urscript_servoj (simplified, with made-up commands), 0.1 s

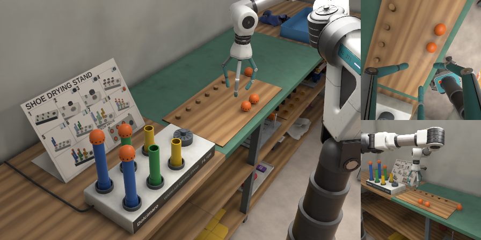R joints 73 121 -92 127 -93 71 56, 191 -481 969, 0 1 -100, -65 76 1, 74, tips 0 -43 199, 37 22 199, -37 22 200. Torso joints 439. Base. Camera 578 773 1742, -10 -80 -58, -99 12 1
servoj([1.2738, 2.1051, -1.6115, 2.2098, -1.6220, 1.2338, 0.9716])
rq_move(148)
set_thumb([0.000, -0.043, 0.199])
set_index([0.037, 0.022, 0.199])
set_middle([-0.037, 0.022, 0.200])
set_torso([0.439])
set_base([0.000, 0.000, 0.0000])

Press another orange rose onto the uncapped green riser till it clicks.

servoj([1.2638, 2.2274, -1.7355, 2.1601, -1.6435, 1.1199, 0.8395])
rq_move(147)
set_thumb([0.000, -0.043, 0.200])
set_index([0.038, 0.022, 0.200])
set_middle([-0.038, 0.022, 0.200])
set_torso([0.437])
